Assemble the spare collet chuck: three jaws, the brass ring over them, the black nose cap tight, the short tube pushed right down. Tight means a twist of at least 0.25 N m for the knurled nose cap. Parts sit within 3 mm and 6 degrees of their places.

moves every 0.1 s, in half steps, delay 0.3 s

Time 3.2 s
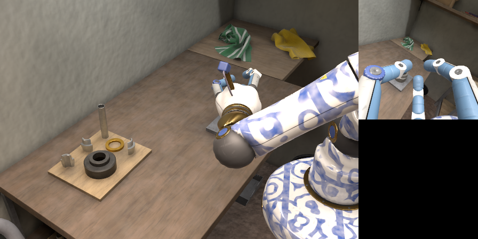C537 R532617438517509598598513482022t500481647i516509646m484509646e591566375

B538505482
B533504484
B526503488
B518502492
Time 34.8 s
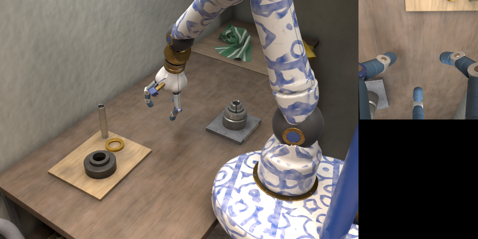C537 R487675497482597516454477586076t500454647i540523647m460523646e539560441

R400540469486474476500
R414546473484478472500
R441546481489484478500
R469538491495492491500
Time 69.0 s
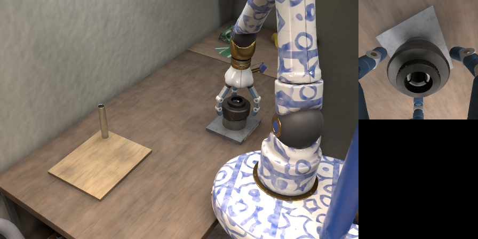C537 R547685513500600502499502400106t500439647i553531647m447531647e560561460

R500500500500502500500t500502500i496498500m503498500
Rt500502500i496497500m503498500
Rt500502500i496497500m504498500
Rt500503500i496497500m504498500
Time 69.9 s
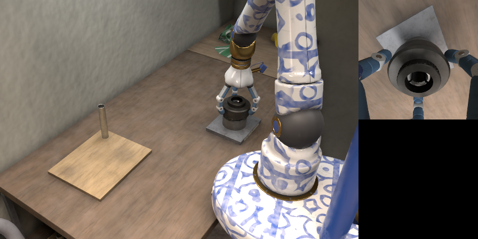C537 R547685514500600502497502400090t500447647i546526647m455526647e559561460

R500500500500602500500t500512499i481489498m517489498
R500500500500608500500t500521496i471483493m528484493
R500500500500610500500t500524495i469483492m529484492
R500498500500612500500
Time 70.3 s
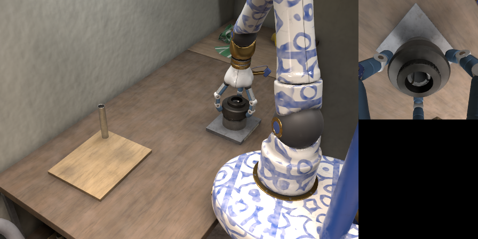C537 R547685514500600502459502409088t500449647i546527647m456526647e558561460

R498498499500612500500i471483493
R498498499502610501500t500523496
R498498499502612501500
R498498499500612500500e472504493
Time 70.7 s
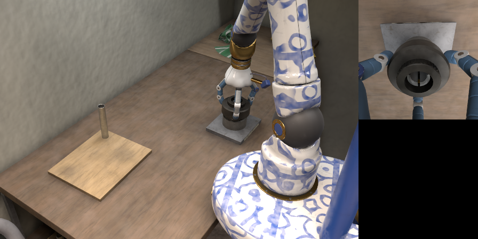C537 R547685514500600502405501469084t500450646i544526647m458524647e554561459

R498498499499612502500
R497498500502610501500
R497498500502610501500
R497498500502610501500
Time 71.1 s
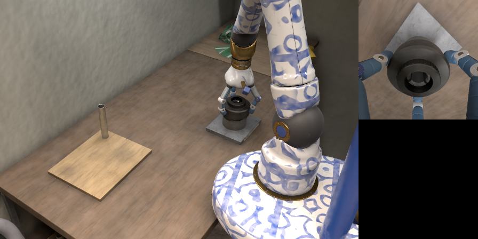C537 R548685514500600502414499550084t500449646i544526647m457524647e549562458

R497498500500610500500i472482493m529487492
R496498502500612500500
R496498502502612501500e463510491
R496498502502612501500
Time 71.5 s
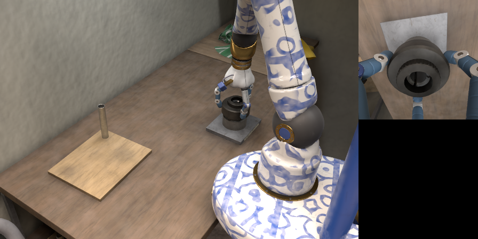C537 R548685513500600502480498598084t500449646i544526647m457523647e543563457

R495498503502608501500
R496498505502610501500i473481493m530486492
R496498505502610501500
R496496505502610501500
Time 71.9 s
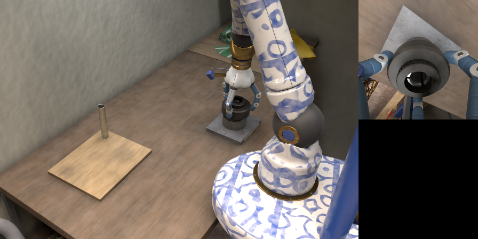C537 R548685513500600501560499580084t500450646i544526647m457524647e536565456

R498496506502612501500e452526490
R498498506502610501500
R498496506502610501500
R501496506502610501500i473479492
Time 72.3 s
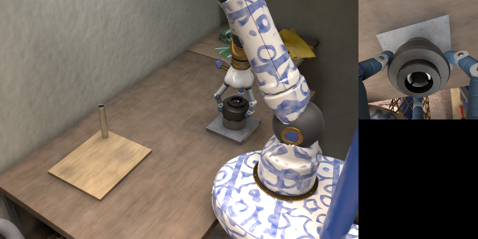C537 R547685513500600502600500509084t500450646i544527647m457525647e528569454

R501496506502612501500
R501496506502612501500
R501496506502606501500
R502496504502592501500
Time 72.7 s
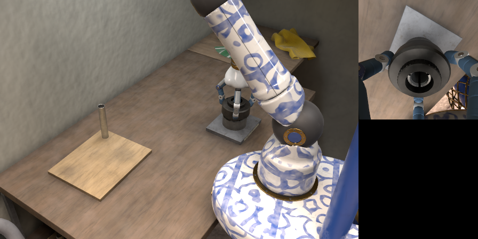C537 R547685513500600502573501432084t500451647i544527647m457525647e517575453

R502496504502572501500e473528499
R502496504502542501500i469482493m525482493
Ri467484493m524480493
R506496502500504500500i466486493m521479493
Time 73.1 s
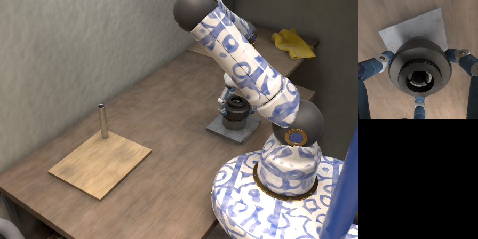C537 R547685513500600502505502400084t500451647i547525646m460527646e509583452

hold
Ri465486493m521478493
Rt500516498i473488496m517483496
Rt500506500i491496500m506494500
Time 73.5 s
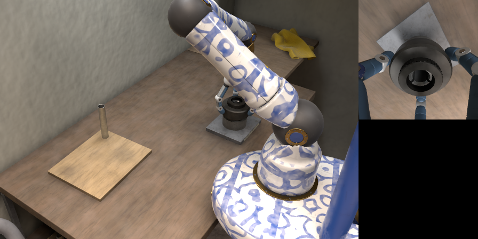C537 R547685513500600502487502401085t500451647i549524646m462528646e507585452

Rt500499500i501500500m500501500
Rt500499500i501500500m500501500
R502494501t500498500i502501500m499500500
R502482501t500498500i502501500m499499500
R500470500t500494500i505503500m495501500
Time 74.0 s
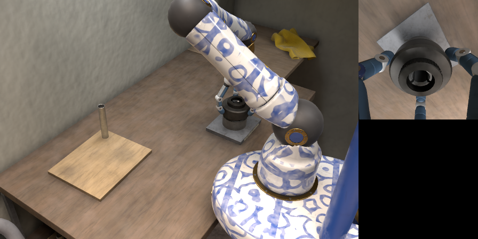C537 R547685513500600502487502401087t500450647i549525647m460530647e507585452

R501464498t500492500i505504500m490501499
R501468498t500494500i502504500m490500499
R500480500i498502500m495499500
Ri497500500
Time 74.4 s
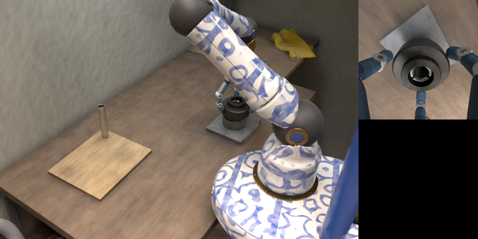C537 R547681514500600502486502401093t500447647i552526647m457531647e507584450

Rm500499500
hold
R500496500t500503500i498499500m502498500
R496478499500498500500t500508500i493497500m506496500
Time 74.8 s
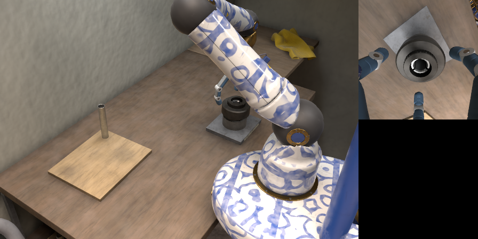C537 R547677514500600502486502401103t500441647i552530647m449531647e508582448

R482460496504492501500t500511500i490494500m510494500
R450452489521474506500i490494500m510494500
R415454481535456510500t500506500i490494500m510494500e522458379
R395462475540446511500t500504500i489494500m510494500e529464373
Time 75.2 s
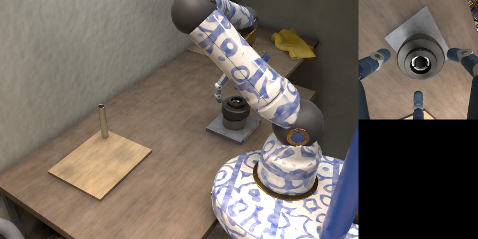C537 R546674513500600503487503401094t500446647i548528647m452528647e508581447

R386474476537442509500t500508500i489494500m510494500
R385482478526440506500t500512500i489494500m510494500
R382486478519440502500t500512500i494497500m509495500
R381490480514442498500t500511500i495497500m505497500
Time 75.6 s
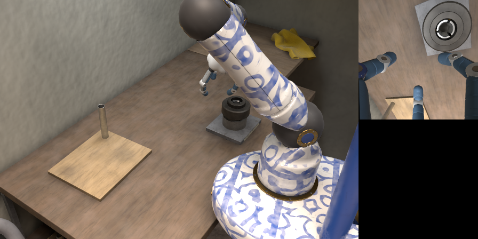C537 R527664510489596525519527406069t500454647i536520647m464521647e512574425

R378494480512440497500t500506500i496498500m503498500
R378496480512440497500t500504499i495497499m504497499
R380498481512442497500t500508497i488493496m512493496
R379500478512442494500t500501500i499500500m501500500
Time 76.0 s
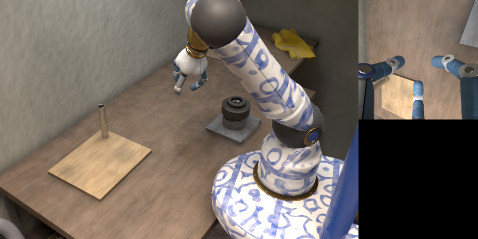C537 R500662506477592531558539428046t500469647i527516647m474515647e517571412

R378502480510440490500i503502501m497502501e466526511
R377504481501442480500
R376508483492442468500
R386512486484446459500
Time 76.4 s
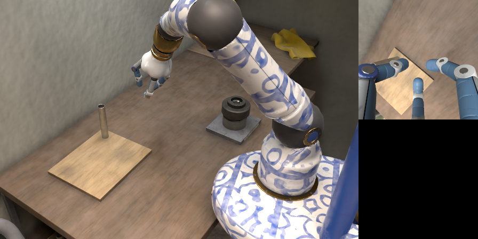C537 R473661501468591527584540464033t500474646i521512645m479512645e516572412

R403516490479454455500
R431520494480466464500
R458522498485478478500
R484514500492490491500
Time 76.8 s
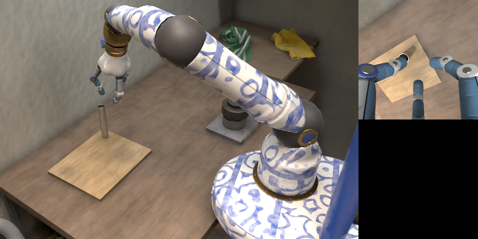C537 R448663497485598510599514501041t500472647i525515647m475514646e502585420

R498506503497498498500
hold
hold
hold
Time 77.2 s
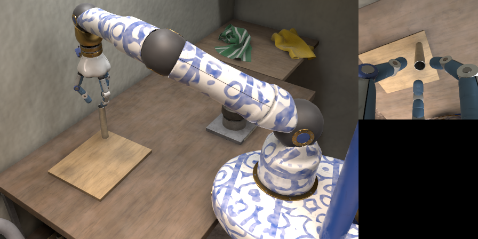C537 R441667496500600500599500515042t500472647i525515647m475514646e493598433

R500498500
R503506500
R508518496
R509528495502500501500
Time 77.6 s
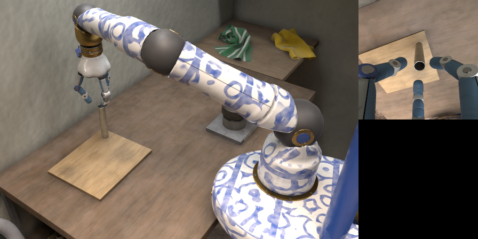C537 R441667496500600500599500514042t500472647i525515647m475514646e493598434

R507534498
R503532500e492516491
R500528500
R500518500501500498500
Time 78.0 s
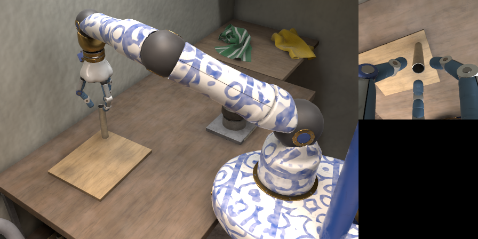C537 R442671495499600500599501514042t500472647i525515647m475514646e493598432

hold
hold
hold
Rt500505500i496497500m504498500
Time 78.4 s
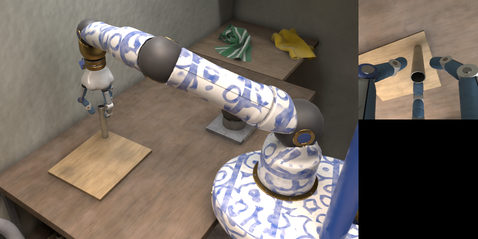C537 R442676495500600501599500514042t500472647i525515647m475514646e492601431

hold
Rt500505500i496497500m504498500
Rt500505500i496498500m504497500
Rt500505500i496498500m504497500
Rt500505500i495498500m504497500
Rt500505500i495498500m504498500
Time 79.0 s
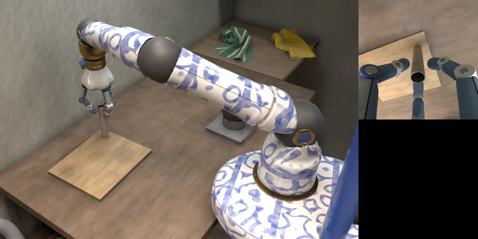C537 R442676495500600501599500514033t500476647i522512647m478513647e492601431

Rt500505500i496497500m504498500
Rt500505500i496497500m505498500
Rt500502499i498499499m502499499
Rt500507496i491495495m509495495
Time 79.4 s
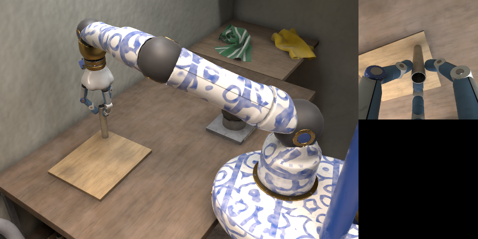C537 R442676495500600501599500514022t500482647i517510647m483510647e492601431

Rt500513493i483491490m516490490
Rt500516491i479488487m520488487
Rt500515492m519489488
R500490500i480489488
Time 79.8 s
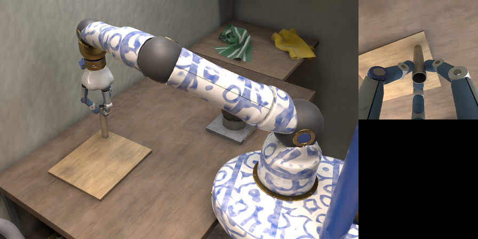C537 R442676495500600501599500514018t500485647i515509647m485509647e492601431

R500472500
R501454498
R501444498
R512432502500502500500
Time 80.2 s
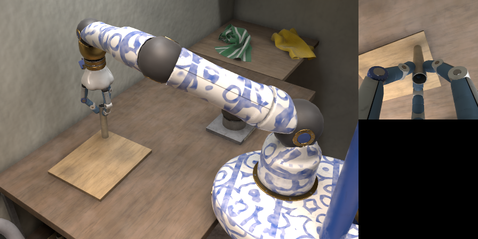C537 R442676495500600501599500514016t500486646i514508646m485508646e492601431

R532420508500508500500
R558418510500514500500
R581428513497518500500e535448482
R599442517498522499500
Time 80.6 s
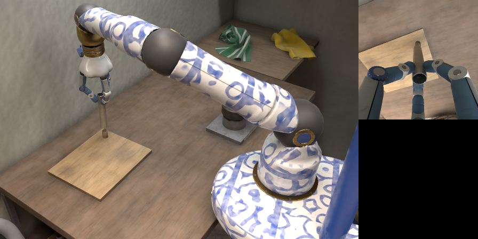C537 R443664495500600501599500514016t500486646i514508646m485508646e494595431

R608456519498524499500
R612468520498526499500
R612474520500526497500
R612480520500526497500
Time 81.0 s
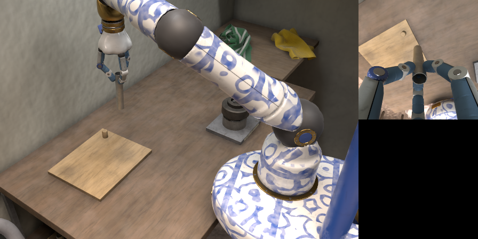C537 R459648498499600501600501501016t500486646i514508646m485508646e502584428

R613486521500526497500e531474494
R616490521500526497500e528478497
R615492520500526497500e527480501
R616496521501528498500
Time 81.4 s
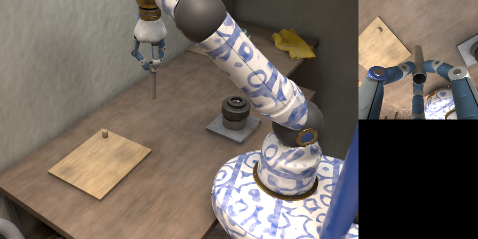C537 R484642502499600500598501481016t500486646i514508646m485508646e512574425

R615500522501526498500
R615506522500526497500
R615510522500528497500
R612518520500526497500t500514493i479490488m519490489
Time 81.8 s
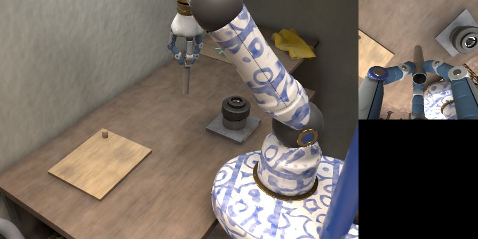C537 R509641506499600500592501462016t500486646i514508646m485508646e518569426

R603526518500524497500
R583532515501518498500
R553534511501512498500
R526526506
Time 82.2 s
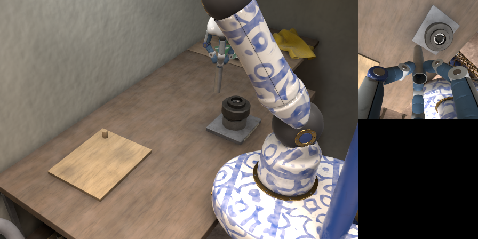C537 R534643511499600500583501444016t500486646i514508646m485508646e523566431

R509512502
hold
R500500500
hold
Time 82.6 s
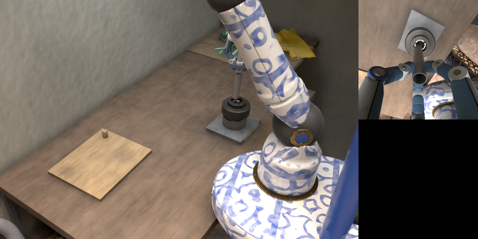C537 R547650513499600500577500436016t500486646i514509646m485508646e524566437

R500504503500502497500
R500512503499502494500
R500518503501500496500
R502518501
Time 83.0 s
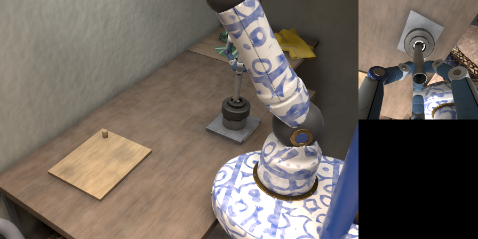C537 R547650513500600500577500436016t500486646i514509646m485508646e524566437

R503520500
R500522500
R500516500
hold
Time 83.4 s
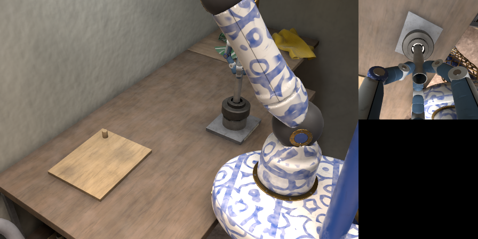C537 R547654513503600500577498436016t500486646i514509646m485508646e522568439

hold
hold
R500514500498500499500
R500532500
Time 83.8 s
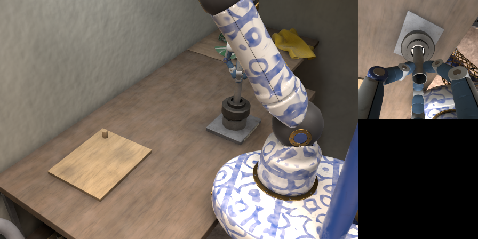C537 R548657513503600500577498436016t500486646i514509646m485508646e522568440

R500544500
R500550500i479490487m520491488
R501548498
R500540500
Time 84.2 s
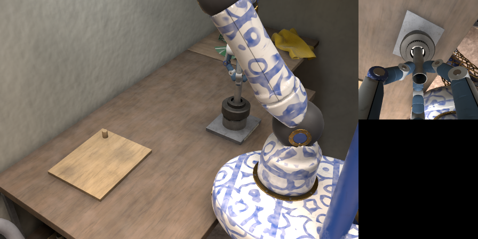C537 R548661513503600499577497436016t500486646i514509646m485508646e521569442

R500530500
R503520500
hold
R500502500
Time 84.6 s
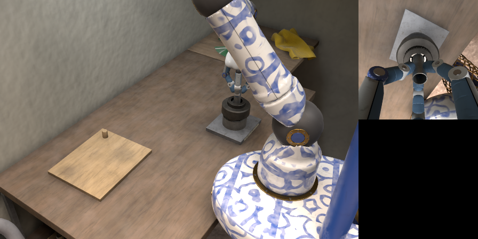C537 R547671513503600499577497436016t500486646i514509646m485509646e519572446

hold
hold
Rt500510495i484492491m515493492
Rt500503499i494497498m505497498
Rt500499500i501500500m499500500
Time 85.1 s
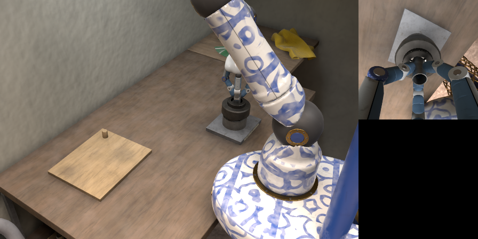C537 R547674513503600500577497436016t500486646i514509646m485509646e518572447

R500498500t500499500i501501500m499500500
R500484500t500498500i501501500m499501500
R500462500503500500500t500498500i502501500m499501500
R501438496513500503500t500493500i505503500m496503500
R503420490525500504500t500488500i510505500m490506500e533462414
R505422481538500510500t500484500i513507500m486508500e535466382
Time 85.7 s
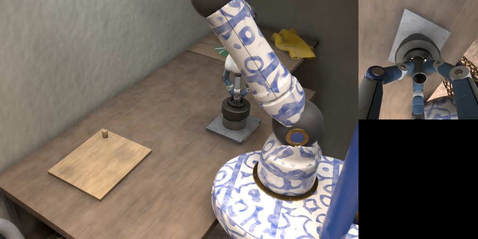C537 R548672513503600500577497436020t500484646i516510647m483510646e519572446

R505432478547498512500t500485500i512507500m487507500
R504446482537498509500m492504500
R502460491522500505500
R500478500i502501500
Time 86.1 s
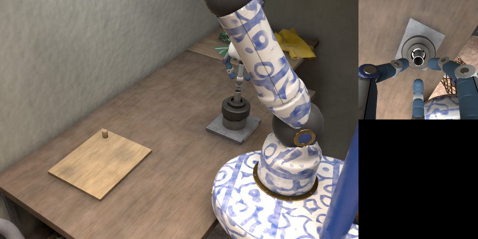C537 R548657512499598518577512437041t500472646i524514647m475515646e525565429

hold
hold
hold
hold
